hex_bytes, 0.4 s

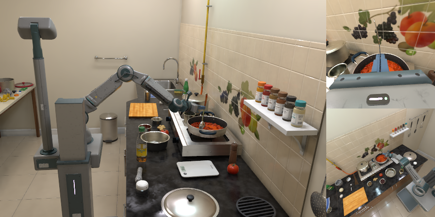R 274 556 1732, 83 20 52, 53 1 -85, 1. Base. Camera 861, 1 31 95, 100 -3 0

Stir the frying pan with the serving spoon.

86F472A2E800800800FFF800800800
